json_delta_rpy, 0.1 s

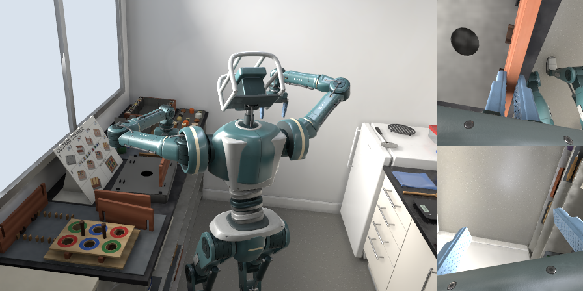R 379 -296 1169, 0 0 -100, 0 100 0, 110. L 444 225 987, 0 0 -100, -37 -93 0, 11. Base. Camera -1161 574 1838, 84 -32 -44, -33 -94 6

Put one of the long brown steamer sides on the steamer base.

{"left": {"position": {"x": -0.6, "y": 0.2, "z": -5.0}, "grip": 0.00}}
